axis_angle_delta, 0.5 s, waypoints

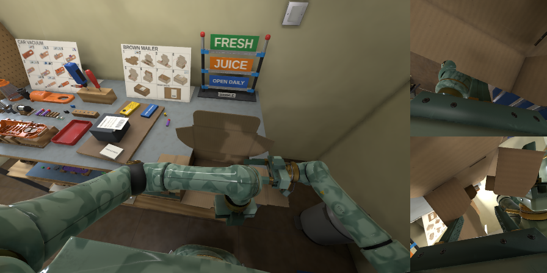R 410 -108 869, -1 99 -13, -96 3 28, 70. L 251 -55 804, -25 1 -97, 18 -98 -6, 0. Base. Head 8 50. Camera 155 11 1336, 64 9 -77, 14 -99 0

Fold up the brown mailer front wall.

right position: -0.1 0.0 -0.4; rotation: -0.27 0.94 0.20 1.1; gripper: 7.0
left position: 2.2 -0.4 1.3; rotation: -0.12 -0.99 0.04 4.7
